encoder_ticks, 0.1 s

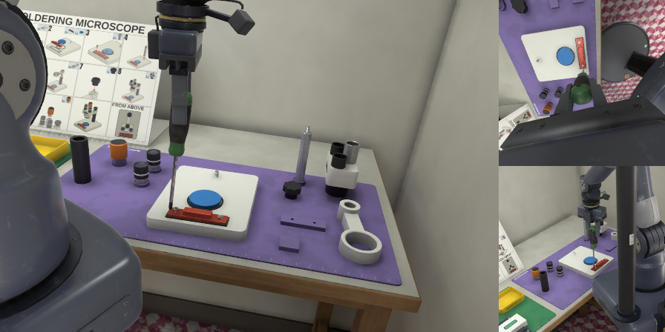R joints -9 19 113 0 48 65, 376 50 985, 0 0 -100, -82 -57 0, 31. Torso joints 547. Base. Camera -58 -331 1177, 78 46 -43, 54 -84 9
1945,2263,3335,2046,2592,2783,31,547,0,0,2048

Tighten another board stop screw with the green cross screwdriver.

1946,2270,3337,2046,2584,2794,21,547,0,0,2048
